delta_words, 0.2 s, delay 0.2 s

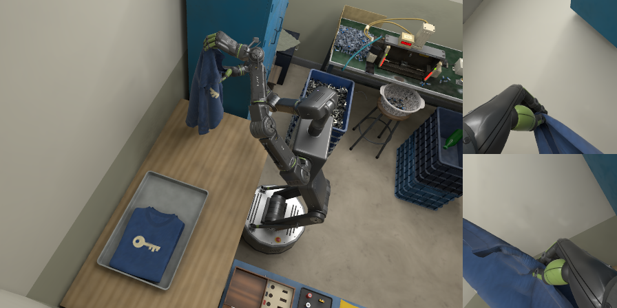R 39 1235 1249, -48 17 -86, -88 -10 47, 0, tips 16 40 126, 23 52 126, 3 47 125, -12 47 121, -28 49 109. L -19 896 1119, -77 58 26, 55 82 -19, 0, tips 13 -43 124, 22 -50 126, 3 -51 125, -12 -47 122, -28 -48 109. Base. Camera 2490, 8 84 53, 100 -9 0

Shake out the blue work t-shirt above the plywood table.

R right 5 up 24 away 10 tipaway 11 cw 3 tipleft 1t504537481i496478490m502491495r500500500l500500500 L left 9 down 3 near 39 tipnear 1 cw 1 tipright 1t507466482i496521490m502511495r500500500l500500500 B500500500
